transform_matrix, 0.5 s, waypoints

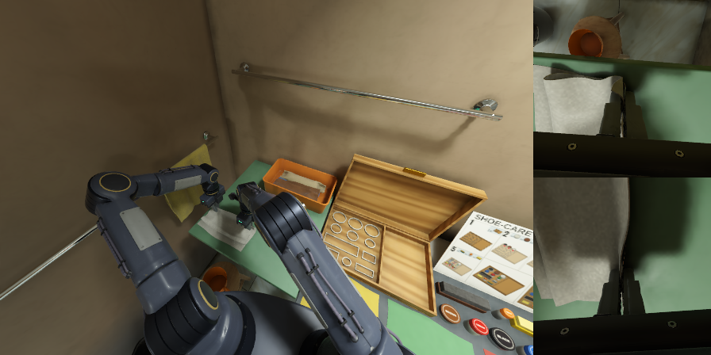R 424 201 16, -6 2 -100, 96 -26 -7, 3. L 474 388 16, -7 2 -100, 96 -27 -7, 3. Base. Head 15 45. Camera 52 24 735, 68 18 -71, 26 -97 0
right matrix: 0.261 0.963 -0.063 0.424 0.965 -0.260 0.022 0.201 0.005 -0.066 -0.998 0.016; gripper: 0.003
left matrix: 0.266 0.962 -0.068 0.474 0.964 -0.265 0.018 0.388 -0.001 -0.070 -0.998 0.016; gripper: 0.003
base: 0.000 0.000 0.000
head: 0.260 0.787

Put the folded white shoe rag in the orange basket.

right matrix: 0.261 0.964 -0.059 0.423 0.965 -0.260 0.017 0.201 0.001 -0.061 -0.998 0.030; gripper: 0.000
left matrix: 0.265 0.962 -0.062 0.472 0.964 -0.264 0.019 0.389 0.002 -0.064 -0.998 0.029; gripper: 0.000
head: 0.263 0.786
